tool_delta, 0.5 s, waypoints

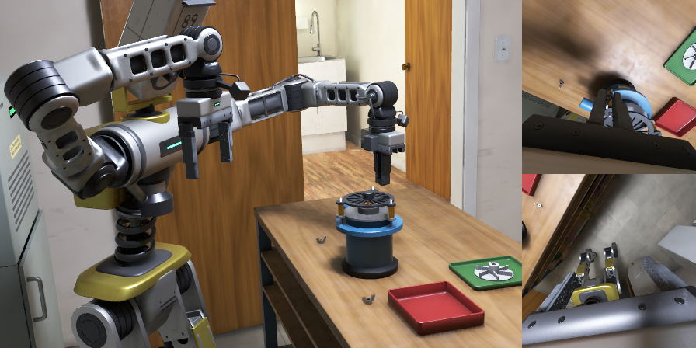R -108 273 1146, 0 100 0, -44 0 -90, 110. L 272 443 1580, -1 100 0, 48 0 -87, 12. Base. Camera 1497, -2 25 97, 100 6 0

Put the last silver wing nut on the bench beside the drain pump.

R500500500 L567480609500501500488 B500500500
